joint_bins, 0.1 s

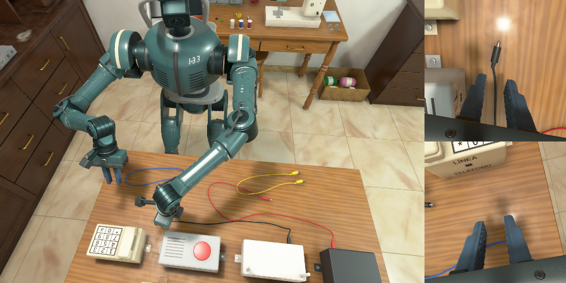R joints 60 40 -51 115 -127 103 56, 497 -183 148, 42 0 -91, 0 -100 0, 24. L joints 92 6 -104 51 -72 76 -60, 579 17 76, -3 -15 -99, -97 22 0, 24. Torso joints 350. Base. Camera 794 206 888, -55 -8 -83, -10 99 -2

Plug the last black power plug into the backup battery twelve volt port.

128 128 128 128 128 128 128 55 126 126 128 125 127 127 127 55 128 128 128 128
